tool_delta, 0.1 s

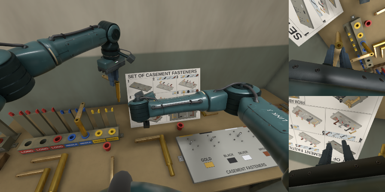R 1 377 443, 7 49 87, -90 40 -15, 27. L -139 299 462, -8 100 3, -53 -1 -85, 15. Base. Camera 571, 0 64 77, 100 0 0

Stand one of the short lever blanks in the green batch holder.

R524448518488516480500 L514512500500499527485
